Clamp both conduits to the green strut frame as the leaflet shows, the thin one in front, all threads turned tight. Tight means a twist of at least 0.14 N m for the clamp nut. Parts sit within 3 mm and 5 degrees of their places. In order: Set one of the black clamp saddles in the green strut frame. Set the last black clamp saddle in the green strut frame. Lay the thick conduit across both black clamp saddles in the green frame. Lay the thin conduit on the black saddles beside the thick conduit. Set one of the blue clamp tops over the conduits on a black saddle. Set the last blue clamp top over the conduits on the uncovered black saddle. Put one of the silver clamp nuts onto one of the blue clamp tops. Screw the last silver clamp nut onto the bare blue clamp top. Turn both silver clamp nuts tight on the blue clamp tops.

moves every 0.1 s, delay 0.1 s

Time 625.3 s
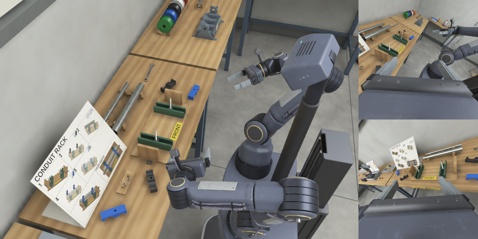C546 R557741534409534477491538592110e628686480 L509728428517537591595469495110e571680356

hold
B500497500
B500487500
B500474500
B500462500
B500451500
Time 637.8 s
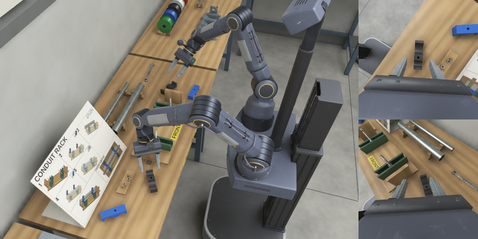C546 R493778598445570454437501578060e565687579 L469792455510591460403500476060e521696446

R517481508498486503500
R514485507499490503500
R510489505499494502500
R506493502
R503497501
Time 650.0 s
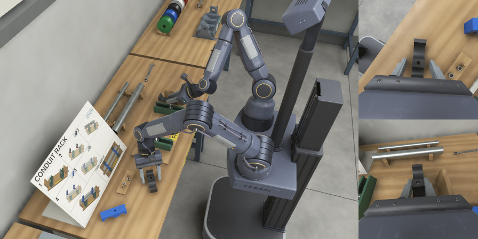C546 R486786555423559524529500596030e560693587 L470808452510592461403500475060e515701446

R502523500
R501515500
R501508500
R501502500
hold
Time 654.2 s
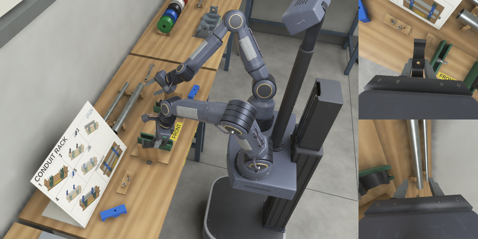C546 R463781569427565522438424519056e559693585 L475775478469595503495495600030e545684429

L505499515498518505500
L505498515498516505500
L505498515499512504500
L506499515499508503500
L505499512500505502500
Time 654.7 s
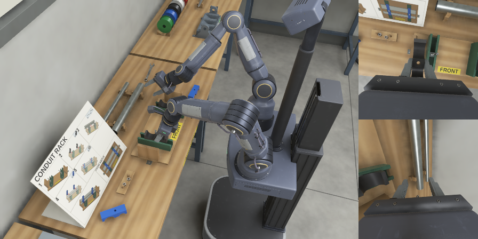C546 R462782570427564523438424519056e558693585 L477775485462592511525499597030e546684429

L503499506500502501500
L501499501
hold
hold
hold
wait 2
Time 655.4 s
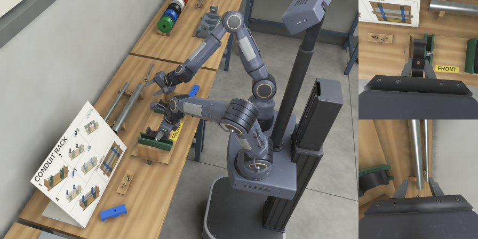C546 R462782570427564523438424519056e558693585 L478775489461591512529500596030e546684429

hold
R492505493 L496500511
R483510486 L492502522
R475516481 L489503527
R472517479e468522491 L491502524
R469519475 L494502519
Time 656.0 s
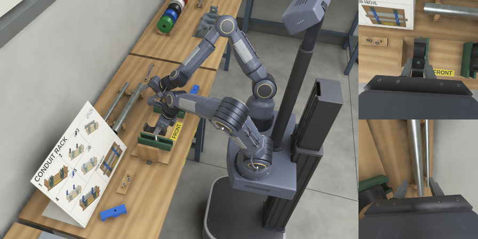C546 R454787564427565523438424519056e551697582 L474776497461592512529500596030e539686433

R468520477 L496504512
R469522484 L499505506
R473520495 L500505502
R478517502 L501505500
R484514504500499501500 L501506500
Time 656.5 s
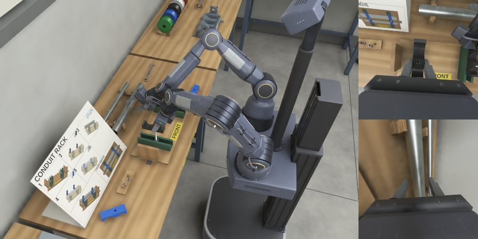C546 R438798557427565523438424519056e535711576 L473778502461591512529500596030e534687437

R489510504 L502506500
R493506503 L502505500
R497503501
hold
R501499500
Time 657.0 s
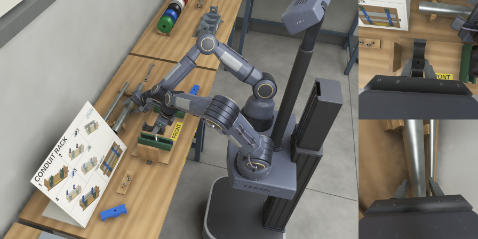C546 R434802558427564522439423518056e531716576 L473781501461591512529500596030e533688438

hold
L501501500
L501510500
L501521500
L501527500
L501528500
L501523500500500500500
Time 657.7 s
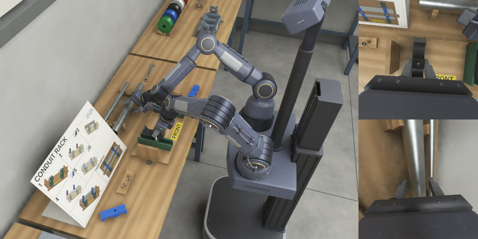C546 R434802558427564522439423518056e531716576 L473788502461591512529500596030e530690440

L501515500
L501507500
L502502500
hold
hold
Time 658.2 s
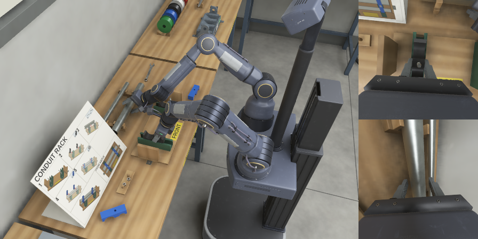C546 R434802558426564522439423518056e531716576 L473795502461592512529500596030e526692442

R501499500500500500476 L501500499500500500526
hold
hold
L501500500
hold
hold
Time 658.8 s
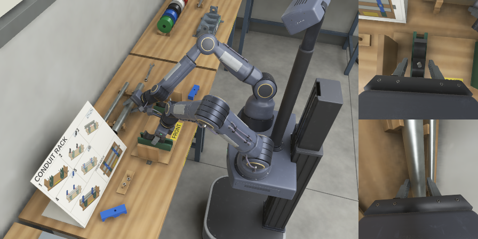C546 R434802558427564522438423518039e531716576 L473796501462592512529500596056e526692442

R501499500
R501499500500500500492
L502492500
L504479499
L506465498
L508455497500499500500
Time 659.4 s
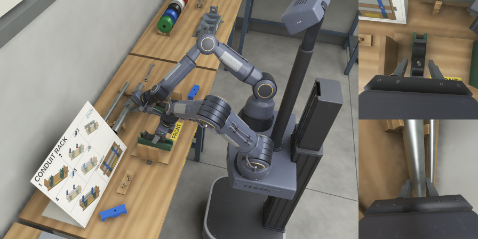C546 R434802558427564522438423518038e531716576 L473792501461592512529500596056e528691441

R501492500 L506455495499497502500
R502479499 L501462489498492505500
R508465496 L496474481497488508500
R520459490 L493487473497486510500
R530461485 L491495469498486511500
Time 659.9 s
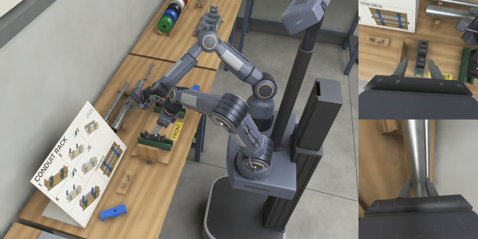C546 R435795557427565522438424518038e534712576 L474773497455589506519504598056e541684436

R537465482 L489497468498485511500
R541470480 L489497467498485512500
R542474478 L490497468498486512500
R543479475 L490498468499487512500
R544485473 L490498469499487513500
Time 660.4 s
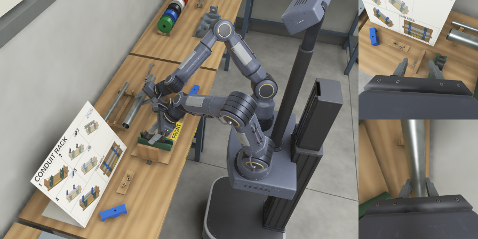C546 R453779548427564522438424518038e547697575 L468771480438578489492508599056e545682435

R540491472 L490497470499488513500
R532496473 L492497472500490511500
R521498476 L493498476500492508500
R510499480 L495498481500495505500
R502498488 L497499487
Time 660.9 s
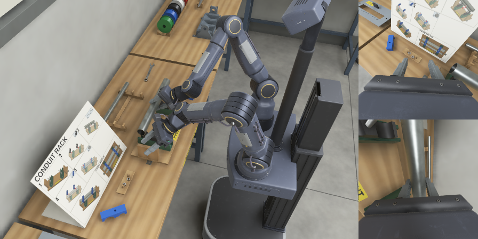C546 R470776534427564522438424518038e553691569 L463770465428565476472504596056e546682435

R500498495
hold
R502498500
hold
hold
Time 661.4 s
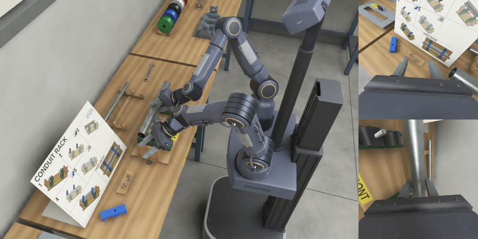C546 R470776531427565522438424518038e552691568 L462770462427564475470504595056e546682434

R504509500e492506501
R506520499500500501500e487510499
R505527499
R503524499
R502520500
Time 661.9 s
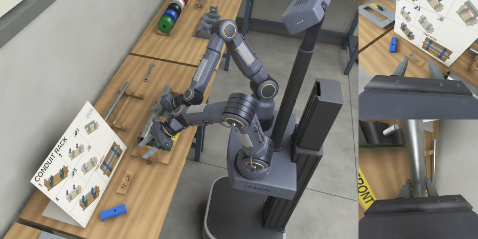C546 R472784530426564522439423518038e548694567 L462770462427564475470504595056e546682434

R502517501
R501514501
R501510501
R501505500
hold
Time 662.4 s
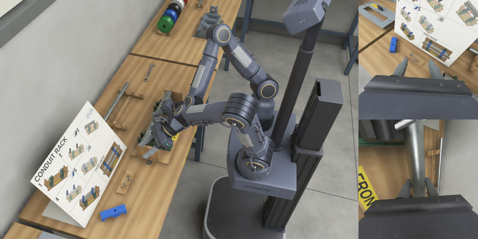C546 R472792530426564522439423518038e542698565 L462770462427564475470504595056e546682434

hold
R500501501500500500515
hold
hold
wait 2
R501500501
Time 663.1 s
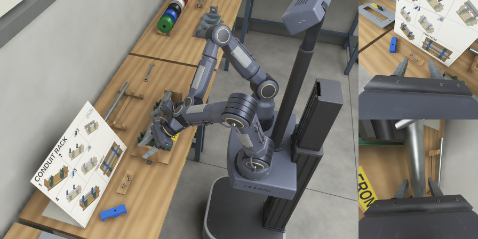C546 R472793531426564522439423518053e542699565 L462770462427564475470504595056e546682434

R507494499 L499502494
R516485496 L494508482500499501500
R526475493 L488514469500498502500
R534468491 L484518459500498503500
R540465490 L482520455500498503500
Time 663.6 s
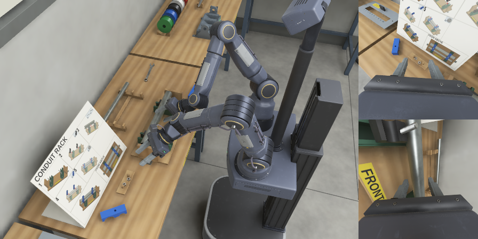C546 R479786529426564522439423518053e547695565 L458774453426562473468503595056e545683433

R544465490 L482522453500497504500
R542468494 L482521453500497504500
R536470498 L481521453500497504500
R524473507 L482519456500497504500
R509479518 L485517462500498503500
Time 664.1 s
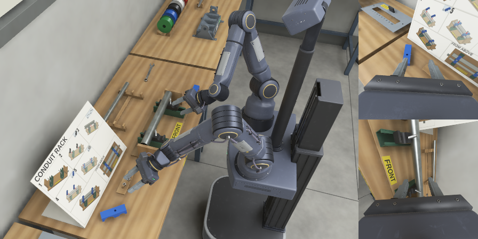C546 R498769525426564522439423518053e565683567 L447786429424558470464501593056e536689428

R493485530 L489513470500499502500
R479491538 L492509479
R470495542 L496504489
R465498543 L499501496
R463501543
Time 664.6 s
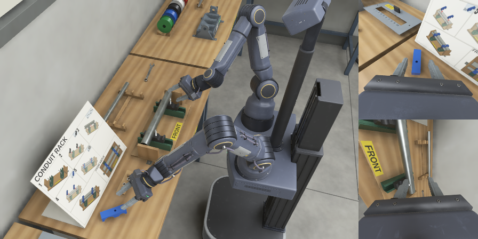C546 R490763542426564522439423518053e577681576 L442792417423556469462500593056e531695423

R462504541
R460508537
R458512534
R458516529500501500500
R457519526e465521509
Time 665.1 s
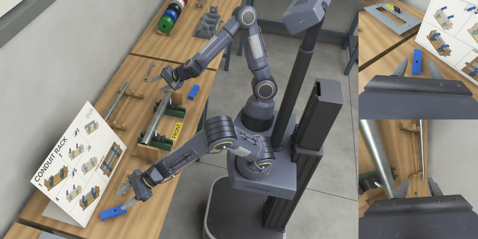C546 R470768562427564522438423518053e570685581 L442792417423556469462500593056e531695423

R456523523
R457525520
R461524516
R467520512 L501499500
R475515509
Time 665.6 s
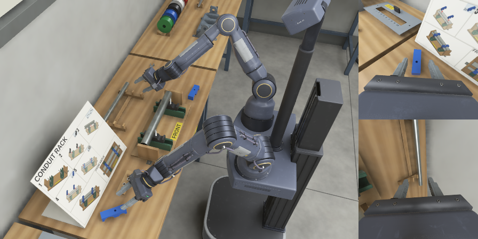C546 R448780573427564523438424519053e553697585 L442792417423556469462500593056e531695423

R484509505
R492504502
hold
hold
hold
hold
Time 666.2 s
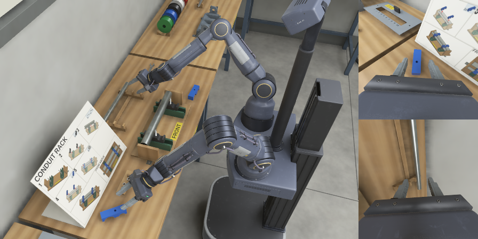C546 R441784575427564523439423519053e546703585 L442792417423556469462500593056e531695423

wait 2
R493505494500500500484
R484511487
R477516481
R473517478
R471519476500499501500
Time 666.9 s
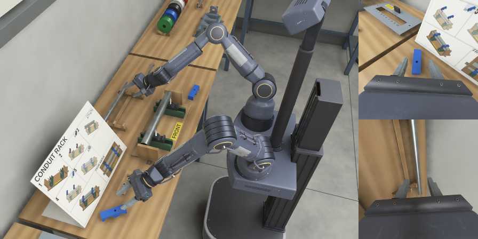C546 R435788571427564523438424519043e540708582 L442792417423556469462500593056e531695423

R469521476
R471521485
R474520495
R479517502
R484514504
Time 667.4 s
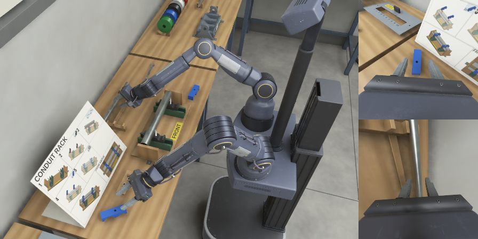C546 R420799562427564522439423518037e527723574 L442792417423556469462500593056e531695423

R489509504
R493506503
R497502502
hold
hold
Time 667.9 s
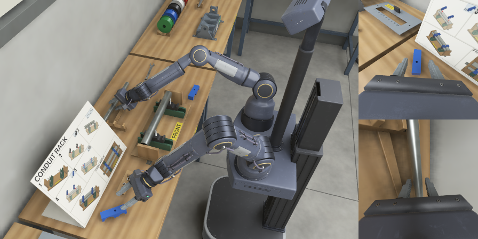C546 R414804563426564522439423518037e524730572 L442792417423556469462500593056e531695423

hold
hold
hold
hold
R502499501
hold
R501499501
hold
R501499500500500500480
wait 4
